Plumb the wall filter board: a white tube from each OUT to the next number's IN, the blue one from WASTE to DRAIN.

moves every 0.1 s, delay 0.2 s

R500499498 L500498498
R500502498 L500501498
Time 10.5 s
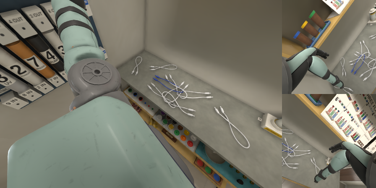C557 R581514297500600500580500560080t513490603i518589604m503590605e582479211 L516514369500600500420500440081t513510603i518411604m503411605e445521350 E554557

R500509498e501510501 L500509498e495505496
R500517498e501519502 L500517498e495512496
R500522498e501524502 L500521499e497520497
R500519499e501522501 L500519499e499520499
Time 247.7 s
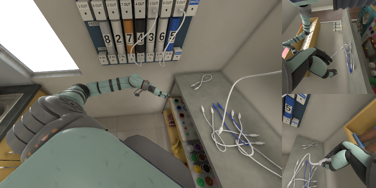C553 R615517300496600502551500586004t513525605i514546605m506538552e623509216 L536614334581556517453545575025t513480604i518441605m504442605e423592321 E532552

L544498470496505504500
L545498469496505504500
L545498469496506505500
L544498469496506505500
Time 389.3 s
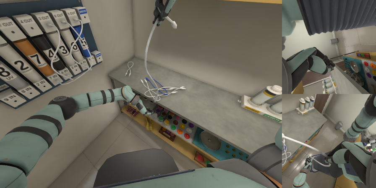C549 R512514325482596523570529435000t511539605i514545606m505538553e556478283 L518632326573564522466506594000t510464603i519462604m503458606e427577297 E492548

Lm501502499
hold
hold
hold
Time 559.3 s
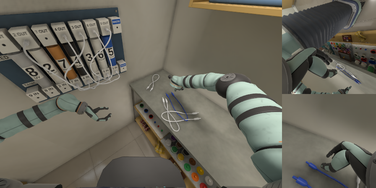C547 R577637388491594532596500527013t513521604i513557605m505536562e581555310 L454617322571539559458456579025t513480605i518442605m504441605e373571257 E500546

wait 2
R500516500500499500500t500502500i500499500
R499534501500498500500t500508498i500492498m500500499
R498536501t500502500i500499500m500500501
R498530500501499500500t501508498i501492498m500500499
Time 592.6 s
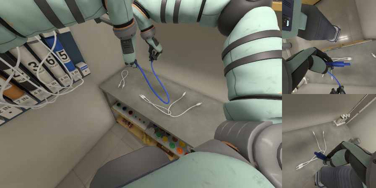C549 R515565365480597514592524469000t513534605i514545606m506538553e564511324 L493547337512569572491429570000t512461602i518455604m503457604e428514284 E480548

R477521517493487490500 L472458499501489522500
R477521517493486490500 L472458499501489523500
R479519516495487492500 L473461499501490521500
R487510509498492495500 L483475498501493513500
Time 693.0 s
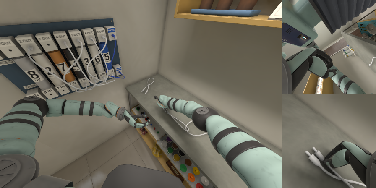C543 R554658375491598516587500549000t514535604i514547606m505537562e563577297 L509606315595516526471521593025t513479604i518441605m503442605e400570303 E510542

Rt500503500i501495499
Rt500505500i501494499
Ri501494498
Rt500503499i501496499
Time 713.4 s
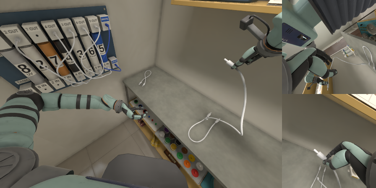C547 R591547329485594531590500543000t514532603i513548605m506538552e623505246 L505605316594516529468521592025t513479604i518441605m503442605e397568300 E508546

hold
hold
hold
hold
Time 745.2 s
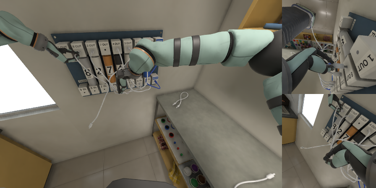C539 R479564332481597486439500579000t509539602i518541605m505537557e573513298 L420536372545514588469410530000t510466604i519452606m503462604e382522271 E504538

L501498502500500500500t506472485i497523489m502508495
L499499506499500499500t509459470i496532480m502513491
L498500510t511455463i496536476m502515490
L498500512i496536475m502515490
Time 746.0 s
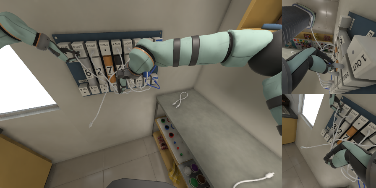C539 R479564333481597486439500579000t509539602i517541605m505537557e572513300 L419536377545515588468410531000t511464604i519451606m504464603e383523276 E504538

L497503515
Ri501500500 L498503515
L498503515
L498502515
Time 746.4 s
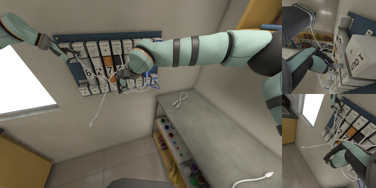C539 R479564333481597486439499579000t509539602i517541605m505537557e572514301 L418536379546514588468410531000t511464603i518451606m504464603e384522279 E504538

hold
hold
L498502515
hold
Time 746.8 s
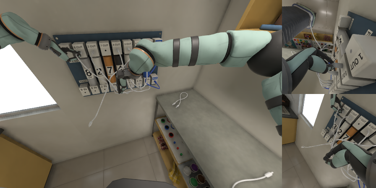C539 R479564333481597486439500579000t509539602i518541605m505537557e572514301 L419536379545515588468411531000t511464603i518450607m504464603e385522279 E504538

Ri499500500
hold
hold
L499500508
L501499501
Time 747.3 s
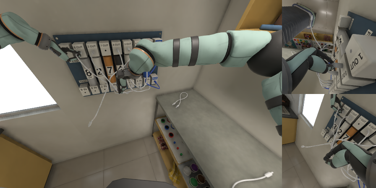C539 R479564333481597486439500579000t509539602i517541605m505537557e572514301 L419536379545515588468411532000t511463603i518450607m504464603e385522280 E504538

L501498499
L501498498t510457465i496536477
Lt507466477i497528484m501506495
Lt503492495i498508495m500490500
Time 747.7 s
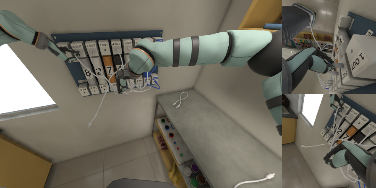C539 R479565332481597485439500579000t509538602i517541605m505537557e572513298 L419536375545515588468410531000t511464603i519451606m504464603e384522273 E504538

Lt501514501i500493499m500478503
Lt502517501i500491499m500481502
L501498497t503518501i500491499m500485501
Rt501499500 Lt501509501i499495500m500495500
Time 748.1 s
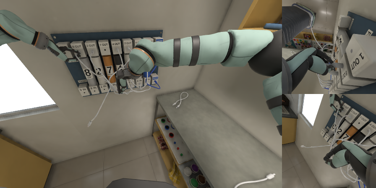C539 R479564332481597485439500579000t509538602i517541605m505537557e573513297 L419536375545515588468410531007t511469603i518448605m503450605e384521273 E504538

Lt500502500i499499500
Ri501500500 L501498496499501501500
L494495487496505503500
L487493476493508504500
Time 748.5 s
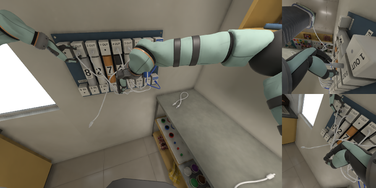C539 R479564332481597486439500579000t508538602i517541605m505537557e573513298 L419536375545515588469410531027t513481604i517441605m503441605e383521273 E504538

L485492467492509505500
L485491461493508504500m500501499
Rt503514494i501486493 L487490455495507503500
Rt506528483i505473481 L490490451496506503500
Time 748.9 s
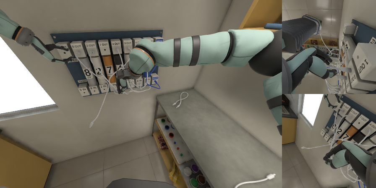C539 R479564332481597485439500579000t509538602i518541605m505537557e573513297 L414534363553526580478412543026t513480604i517442605m503441606e382520269 E504538

Rt507531479i509470476m500500497 L492491454496505503500
Rt506518488i507485488 L494492461496505503500
Rt504506497i503503502m500500498 L497494473497504502500
Rt502497502i500516512m500501498 L500496485498502501500
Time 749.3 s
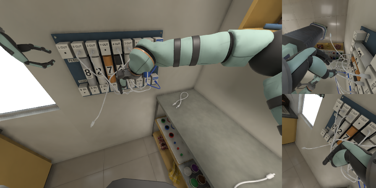C539 R479564332481597486439500579000t508551595i519519590m505539556e573513298 L409530344558533574485414550025t513480604i517442605m503442605e377522257 E504538

Rt502490505i500520513 L501498493
Rt500485506i501520511 L501498496
Rm500498499 L501498497
Rt500492503m500497501
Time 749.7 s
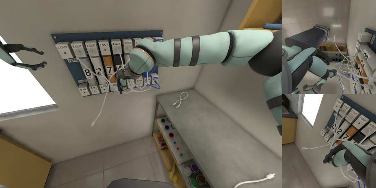C539 R479564332481597485439500579000t509546598i518533601m505540554e573513298 L408530338560536572488415552025t513480604i517442605m503442605e376522252 E504538

Rm500497502
Rt503514494i501485492m500498503
Rt505529483i504471480m500500501
Rt507532479i509469476m500501498
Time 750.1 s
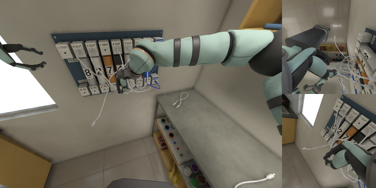C539 R479564332481597486439500579000t509537602i518542605m505537555e573513298 L408530338560536572488415552025t513480604i517442605m503442605e376523252 E504538

Rt506519489i506485489m500500498
Rt504505498i502504504m500500498 L501498499
Rt503496503i500516512m500501498
Rt502490505i500520513
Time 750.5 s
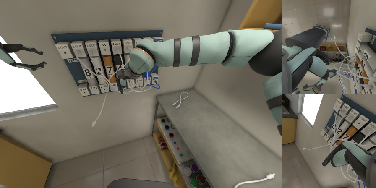C539 R479564332481597486439500579000t508551595i519518590m505539555e573513298 L408530338560536572488415552025t513480604i517442605m503442605e376523252 E504538

Rt501485506i501520511
Ri502513506m500497500
Rt500492503m500497502 L504509498495498500500
Ri500502500m500497503 L507527497487495501500
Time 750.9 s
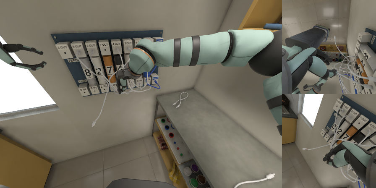C539 R479564332481597486439500579000t509542600i519539604m505540553e573513298 L408530338560536572488415552025t513480604i517442605m503442605e376523252 E504538

Rt501505498i501494497m500499503 L509538496482493501500
Rt504522489i503478487 L510541496480492501500
Rt507534477i505468474m501500500 L510542496480492502500
Rt506527481i506474479m500500498 L510542496480492502500
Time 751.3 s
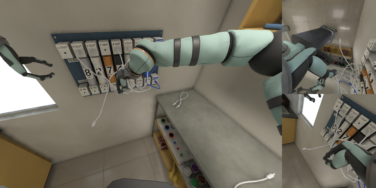C539 R479564332481597486439500579000t509539601i519540604m505537556e573513298 L410543337554550568483428567025t513480604i517442605m503442605e376523254 E504538

Rt505513491i505491494m500500498 L509542495480492501500e505500516
Rt504503498i501507507m500501498 L509542495480492501500
Rt502495503i500516512m500501498 L510541496480492502500
Rt501489506i500519513 L510542497480492502500
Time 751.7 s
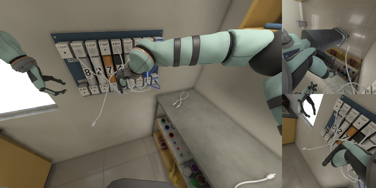C539 R479564332481597486439500579000t509552594i519518590m505540555e573513297 L414563335545571555475451584025t513480604i517442605m503442605e377523259 E504538

Rt500484507i501521511 L509544497480492501500
Rm500497500 L509545497479491501500
Ri500506502m500497501 L510546497480491501500
Rm500497502 L511548498481492501500
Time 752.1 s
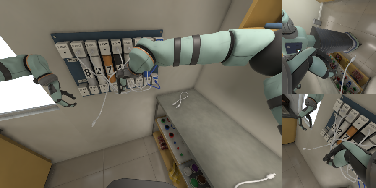C539 R479564332481597486439500579000t509541599i518538604m505541553e573513297 L417584334538586535464479591025t513480604i517442605m503442605e380526270 E504538

Rt501498501m500498503 L511543499485494501500
Rt501506498i501496498 L511534501492496501500
Rt503521489i504480487 L510529502497498501500e510514518
Rt506532477i506470474m500501500 L511528503e510512515
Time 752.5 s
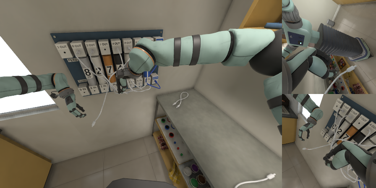C539 R479564332481597486439500579000t509536601i518541605m505537556e573513297 L422605333534593515455502589025t513480604i517442605m503442605e385534282 E504538

Rt506526481i508476478m500500498 L511526503
Rt504512492i505495495m500500498 L509521502
Rt502501500i499511510m500501498 L506514501
Rt501494504i500519516 L504508501
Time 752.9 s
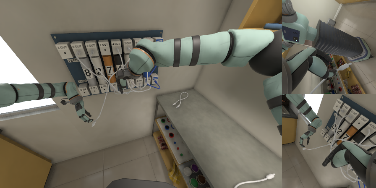C539 R479564332481597486439500579000t509552592i520516586m505539555e573513297 L426618335533593513454504589025t513480604i517442605m503442605e389541289 E504538

Rt499487507i500521514m500501498 L503503500
Rt499483508i501521511 L502500499
Ri502513505m500498500
Rt501498500i502499499m500497501
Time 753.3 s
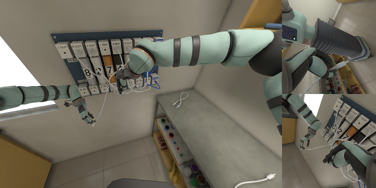C539 R479564332481597485439500579000t509545597i518535603m505541554e573513297 L427622335533593514454504589025t513480604i517442605m503442605e390544291 E504538

Rt504519490i504479487m500497502
Rt507533478i505467474m500498501
Rt506527482i507475479m501500498
Rt505512493i505493495 L501499498
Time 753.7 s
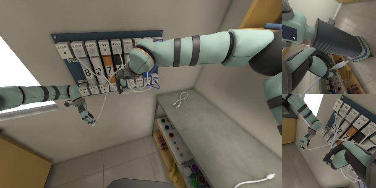C539 R479564332481597486439500579000t508545597i516531600m505538555e573513297 L427622336533593514454503589025t513480604i517442605m503442605e390544291 E504538

Rt503501500i500510509m500501498 L503503499
Rt502495504i500517514m500501498 L504507500
Rt501489506i500520514 L504508500
Rt500484507i501521511m500499499 L504508500
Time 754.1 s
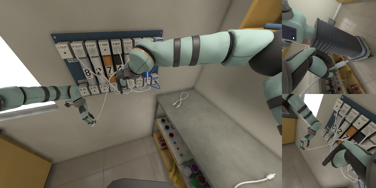C539 R479564332481597486439500579000t509552594i519521593m505540553e573513297 L428624336533593514454504589025t513480604i517442605m503442605e390545291 E504538

Rm500497500 L503504500
Rm500497502 L502500499
Rt501501500i501497499m500497504
Rt503520491i503479488 Lt500496500i500504500m500504500
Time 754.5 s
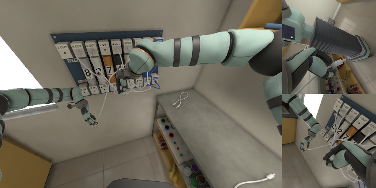C539 R479564332481597485439500579000t509538600i519542605m505539553e573513297 L429627336533593514454504589025t513480604i517442605m503442605e392547293 E504538

Rt506533479i505467474m500500501
Ri507472476m500501498 Li500504500m500504500
Rt505515490i505491493 Lt500497500i500504500m500505500
Rt503503498i500509508m500501498 Lt500497500i500504500
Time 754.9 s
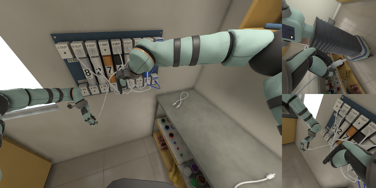C539 R479564332481597486439500579000t508551595i518522593m505538555e573513297 L429627336533593514454503589019t513477604i517445605m503445605e392547293 E504538

Rt502496503i500517514m500501498 Lt500497500i500504500m500505500
Rt501489505i500519513 Lt500497500i500504500m500505500
Rt501484507i501521511 Lt500497500i500504500m500505500
Rt500486506m500497500 Lt500497500i500504500m500505500
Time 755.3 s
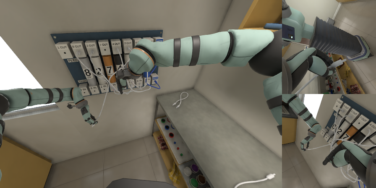C539 R479564332481597486439500579000t509551595i516526597m505541554e573513297 L429627336533593514454503589011t513474604i517449605m503450605e392547293 E504538

Ri500507503m500497502 Lt500501500i501500500m500505500
Rt501496502m500497503 Lt500498499i500502499m500501499
Rt503512495i500485493m500498503 Lt500491498i500506498m500502499
Rt505528484i504471480 Lt501485496i499510497m500503498
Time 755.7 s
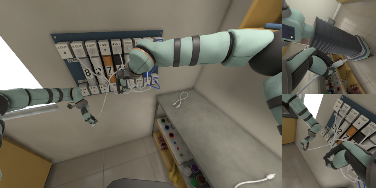C539 R479564332481597486439500579000t509536601i519544606m505538554e573513297 L429627336533593514454503589007t513474604i518451605m503456605e392547293 E504538

Rt507533478i509467473m500500499 Lt502484495i499511496m500504498
Rt507522487i508482486m500500498 Lt502484495i499511496m501505498
Rt504506497i503503503m500500498 Lt502484494
Rt503497502i500517513m500501498 Lt502483494i500512496
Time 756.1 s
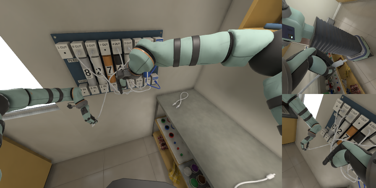C539 R479564332481597486439500579000t509551594i519518590m505538555e573513297 L429627336533593514454503589004t513471604i517453605m503456605e392547293 E504538

Rt501490505i499520514 Li500512495m500505497
Rt500485506i500521511
Ri502514506m500498499 Lt502482493i498512495m500506497
Ri500506502m500497501
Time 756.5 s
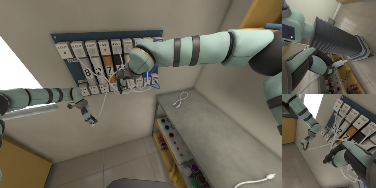C539 R479564332481597486439500579000t509547597i517533602m505540553e573513297 L429627336533593514454503589003t513471604i519453605m504456605e392547293 E504538

Rm500498503 L500498499501500500500
Rm500499503 L498496499509503499500
L496495500517506497500
Rm500500502 L495495500520507496500
